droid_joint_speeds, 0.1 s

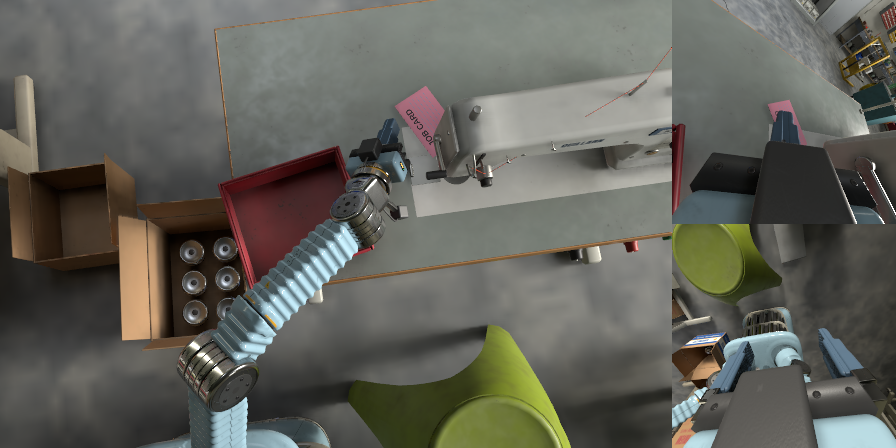R joints -57 17 -48 56 -8 115 6, 424 -202 950, 0 0 -100, 0 -100 0, 94. L joints 70 14 36 72 -69 34 87, 458 782 850, 41 79 -46, 85 -14 51, 0. Torso joints 235. Camera 305 423 1962, 3 18 -98, 99 -14 0

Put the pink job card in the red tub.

[-0.01, -0.01, 0.00, 0.00, 0.00, 0.00, 0.00, 0.00, -0.35, 0.52, -0.24, -0.46, -0.46, 0.09, 1.00, 1.00, 0.000]
